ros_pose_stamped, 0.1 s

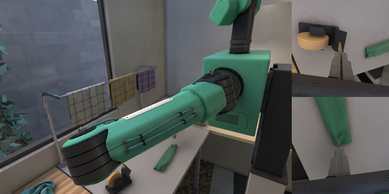R 383 -88 91, -1 -1 -100, 100 1 -1, 0. L 479 330 161, -7 -31 -95, -22 -92 32, 2. Base. Camera -40 773 730, 56 -75 -34, -81 -58 -5
right_pose: {position: {x: 0.3828, y: -0.0883, z: 0.0911}, orientation: {x: -0.703, y: -0.711, z: 0.008, w: 0.003}}
right_gripper: {position: 0.0000}
left_pose: {position: {x: 0.4795, y: 0.3303, z: 0.1612}, orientation: {x: 0.980, y: -0.117, z: -0.019, w: 0.162}}
left_gripper: {position: 0.0015}
base: {forward: 0.0000, left: 0.0000, turn_left: 0.000}

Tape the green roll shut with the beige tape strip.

right_pose: {position: {x: 0.3864, y: -0.0875, z: 0.0915}, orientation: {x: -0.700, y: -0.714, z: 0.011, w: 0.009}}
right_gripper: {position: 0.0024}
left_pose: {position: {x: 0.4739, y: 0.3194, z: 0.1659}, orientation: {x: 0.979, y: -0.149, z: -0.015, w: 0.136}}
left_gripper: {position: 0.0023}
